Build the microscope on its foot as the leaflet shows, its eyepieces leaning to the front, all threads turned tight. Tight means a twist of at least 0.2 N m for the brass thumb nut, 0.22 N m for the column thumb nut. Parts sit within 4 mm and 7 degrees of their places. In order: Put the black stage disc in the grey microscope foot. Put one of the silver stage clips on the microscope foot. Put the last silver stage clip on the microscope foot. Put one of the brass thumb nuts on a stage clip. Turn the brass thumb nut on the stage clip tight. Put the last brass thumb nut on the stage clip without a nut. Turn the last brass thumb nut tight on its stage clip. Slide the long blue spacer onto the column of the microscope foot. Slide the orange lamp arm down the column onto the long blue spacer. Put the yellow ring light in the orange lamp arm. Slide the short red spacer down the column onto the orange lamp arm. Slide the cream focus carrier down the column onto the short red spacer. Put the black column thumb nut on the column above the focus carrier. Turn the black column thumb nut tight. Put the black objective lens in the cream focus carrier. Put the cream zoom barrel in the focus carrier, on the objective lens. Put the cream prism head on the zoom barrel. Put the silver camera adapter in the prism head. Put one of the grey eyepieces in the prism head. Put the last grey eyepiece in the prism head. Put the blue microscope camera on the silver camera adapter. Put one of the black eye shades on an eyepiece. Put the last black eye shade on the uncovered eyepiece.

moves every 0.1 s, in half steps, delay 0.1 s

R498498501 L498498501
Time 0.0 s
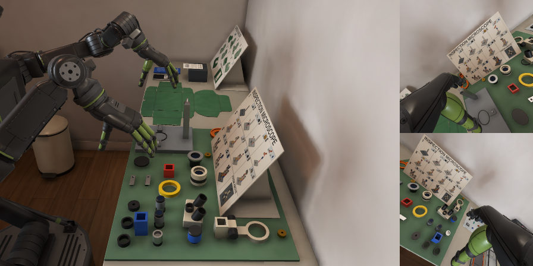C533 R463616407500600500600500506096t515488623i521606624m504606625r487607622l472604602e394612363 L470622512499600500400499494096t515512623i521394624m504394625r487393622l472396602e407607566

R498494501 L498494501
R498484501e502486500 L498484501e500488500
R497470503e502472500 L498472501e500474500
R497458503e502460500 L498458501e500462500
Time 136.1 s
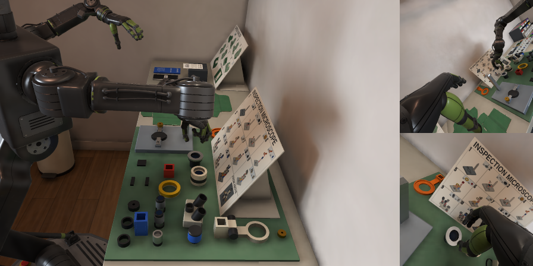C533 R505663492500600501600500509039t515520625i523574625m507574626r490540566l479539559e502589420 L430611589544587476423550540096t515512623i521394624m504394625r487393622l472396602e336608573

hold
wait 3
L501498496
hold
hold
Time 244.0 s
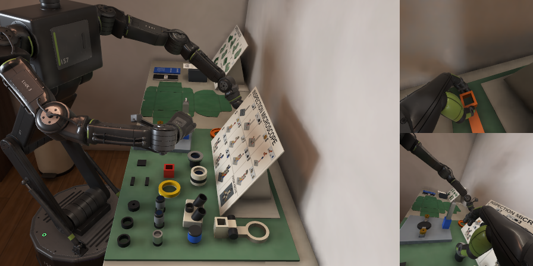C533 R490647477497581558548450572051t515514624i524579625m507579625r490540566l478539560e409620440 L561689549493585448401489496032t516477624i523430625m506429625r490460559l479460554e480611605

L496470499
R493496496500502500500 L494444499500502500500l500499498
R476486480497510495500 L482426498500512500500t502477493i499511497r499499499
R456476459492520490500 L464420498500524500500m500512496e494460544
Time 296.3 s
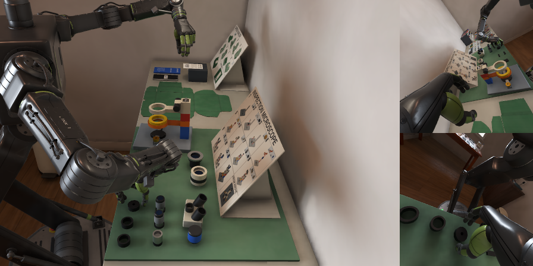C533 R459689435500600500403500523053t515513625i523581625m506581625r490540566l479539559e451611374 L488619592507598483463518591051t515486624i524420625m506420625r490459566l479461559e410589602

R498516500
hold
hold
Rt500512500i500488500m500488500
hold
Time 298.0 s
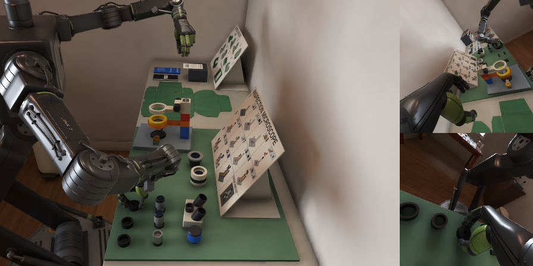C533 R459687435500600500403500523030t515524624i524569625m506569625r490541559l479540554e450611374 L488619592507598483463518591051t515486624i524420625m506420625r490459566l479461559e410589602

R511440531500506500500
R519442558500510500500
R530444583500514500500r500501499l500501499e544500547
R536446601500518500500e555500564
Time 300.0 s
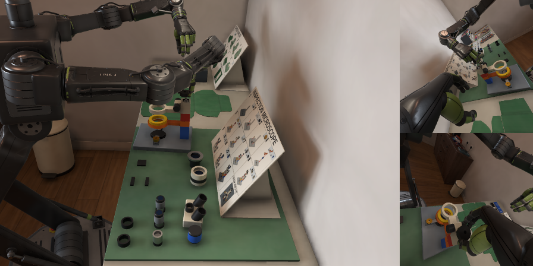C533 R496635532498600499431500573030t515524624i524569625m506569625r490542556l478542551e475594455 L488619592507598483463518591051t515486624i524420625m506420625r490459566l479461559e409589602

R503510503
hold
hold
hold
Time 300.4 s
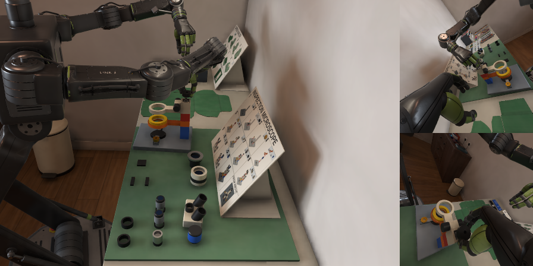C533 R497637533499600499432500573030t515524624i524569625m506569625r490542556l478542551e474594457 L488619592507598483463518591051t515486624i524420625m506420625r490459566l479461559e409589602

hold
hold
R497498493
hold
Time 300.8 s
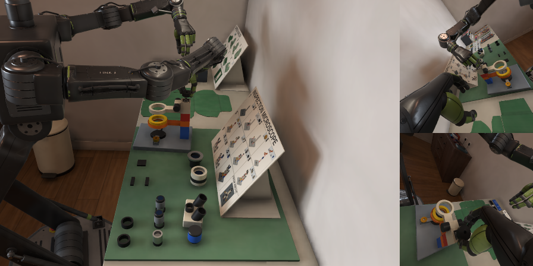C533 R497637533499600499432500573030t515524624i524569625m506569625r490542556l478542551e474594456 L488619592507598483463518591051t515486624i524420625m506420625r490459566l479461559e409589602

hold
R497498497
hold
hold
R495502497
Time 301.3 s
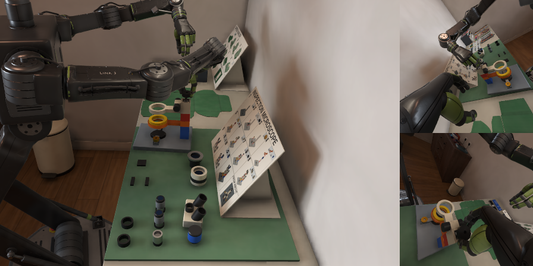C533 R496637533499600499432500573030t515524624i524569625m506569625r490542556l478542551e474594456 L488619592507598483463518591051t515486624i524420625m506420625r490459566l479461559e409589602

R494504499
R494506499
R494506499498500500500
R497508497
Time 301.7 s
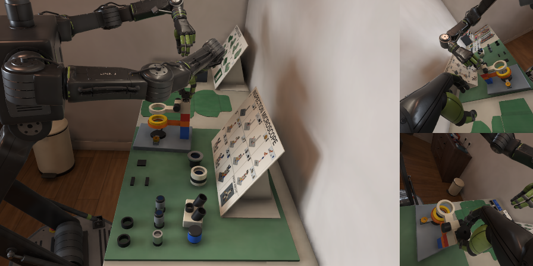C533 R496639533499600498432501573030t515524624i524569625m506569625r490542556l478542551e474595456 L488619592507598483463518591051t515486624i524420625m506420625r490459566l479461559e409589602

R497508497
R499508498
R499508498
R497508497
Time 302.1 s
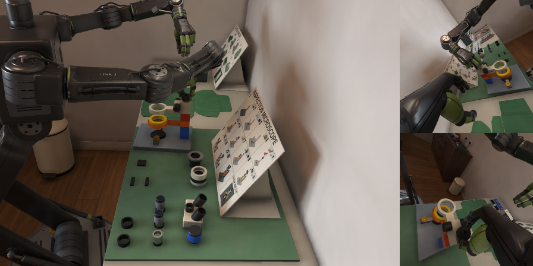C533 R496641533499600498432501573030t515524624i524569625m506569625r490542556l478542551e474596457 L488619592507598483463518591051t515486624i524420625m506420625r490459566l479461559e409589602

R497508495
hold
R497498497
hold
hold
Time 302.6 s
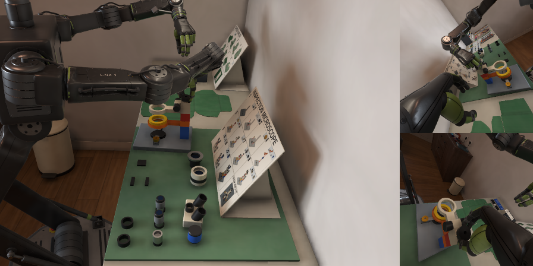C533 R496642533499600498432501573030t515523624i523568625m506568625r490542556l478542551e474597457 L488619592507598483463518591051t515486624i524420625m506420625r490459566l479461559e409589602

hold
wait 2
R499498496502534499500
R499498496503568497500
R499498494503582497500t501515497m499495499r500501500e521496410
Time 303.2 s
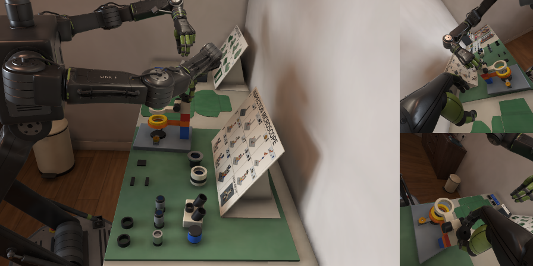C533 R496642533500600500458500591030t515523624i524568625m506568625r490542556l478542551e476599447 L488619592507598483463518591051t515486624i524420625m506420625r490459566l479461559e409589603

R499500496501582496500
R499500496500582498500
R499500498500582500500
R499500498500580500500e502482482
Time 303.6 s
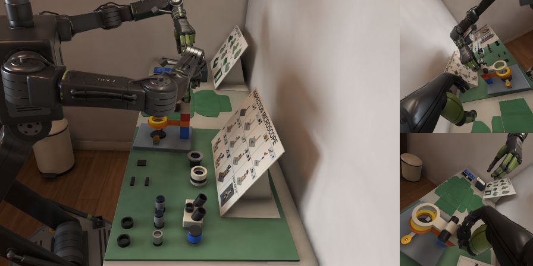C533 R496642533501600500509500600030t515524624i524569625m506569625r490543556l478542551e478594435 L488619592507598483463518591051t515486624i524420625m506420625r490459566l479461559e409589602

R499500496500580500500
R499500496500584500500
R499500498500590500500
R499498498500594500500t502512497i499492498
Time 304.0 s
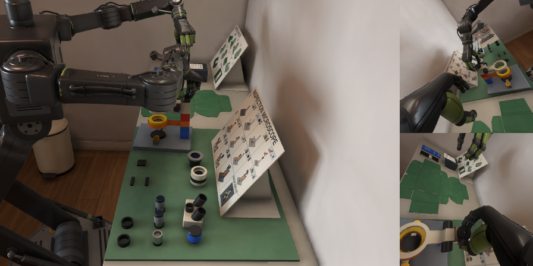C533 R495642533500600500571500570030t515524624i524569625m506569625r490543556l478542551e478591437 L488619592507598483463518591051t515486624i524420625m506420625r490459566l479461559e409589602

R499498498500602500500
R499498498500610500500
R499498498500614498500
R499498498498608500500e467508599
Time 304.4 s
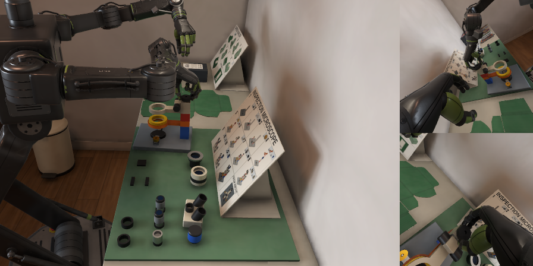C533 R496642533501600501600499508030t515524624i524568625m506569625r490543556l478542551e475592453 L488619592507598483463518591051t515486624i524420625m506420625r490459566l479461559e409589602

R497498497498570500500
hold
hold
hold
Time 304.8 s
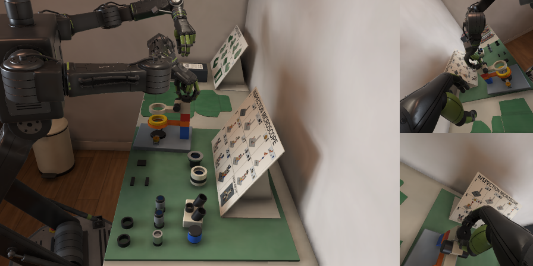C533 R496642533501600500598499478030t515524624i524568625m506569625r490543556l478542551e472592461 L488619592507598483463518591051t515486624i524420625m506420625r490459566l479461559e409589602

Rt501510498i499495499m500495499
Rt500503500i500498500m500498500
Rt500499500i500501500m500501500
Rt500497500i500503500m500503500
Rt500495500i500505500m500505500
Rt500495500i500506500m500506500r500498504l500498503
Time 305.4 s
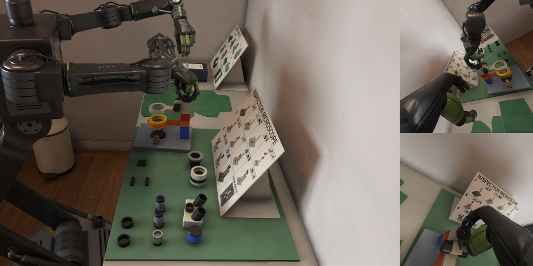C533 R495642533501600500598499478036t515521624i524572625m506572626r490543556l478542551e472592461 L488619592507598483463518591051t515486624i524420625m506420625r490459566l479461559e409589603

Rt500497500i500504500r500499504l500499503
Rm501502500r500498507l501498506
R499498498500494500500r500500504l501499502
R499498496500452500500r500500504l501498503
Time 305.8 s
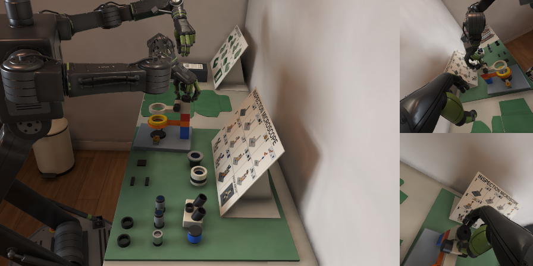C533 R495642533501600500598499480043t515518624i524576625m506576626r490541562l478540556e473592461 L488619592507598483463518591051t515486624i524420625m506420625r490459566l479461559e409589603

R501498494501408502500r500500502l501499503
R502498492501388502500r500500502l500500504e528494404
R499498496500384500500r500500502l500500502e519496408
R497496497500392500500l500500501
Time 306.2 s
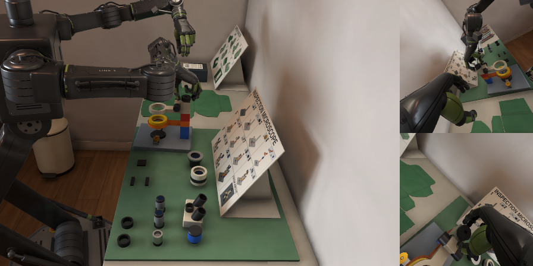C533 R496642533500600499591500542043t515518624i524576625m507576626r490541564l479539559e478591442 L488619592507598483463518591051t515486624i524420625m506420625r490459566l479461559e409588603

R498496500502402500500r500499501e507494444
R498500500501410502500
R500496500502416500500
R500494498502420500500
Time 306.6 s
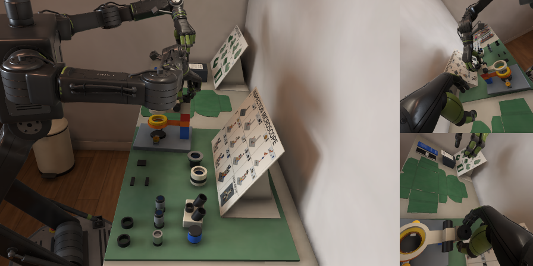C533 R495642533500600499541501591043t515518624i524576625m507576626r490540566l478539559e479591434 L488619592507598483463518591051t515486624i524420625m506420625r490459566l479461559e409589603

R499498496501420502500
R499498498501420502500
R498498500502418500500
R496498499502416500500
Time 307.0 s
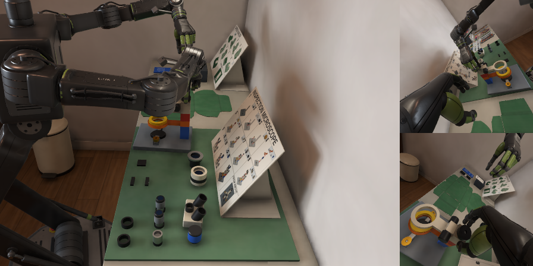C533 R496642533500600500476500597043t515518624i524576625m507576626r490540566l478539559e478597440 L488619592507598483463518591051t515486624i524420625m506420625r490459566l479461559e409589603

R496498499502416500500
R497498497500416500500
R497496497500440498500
R499496498500474498500
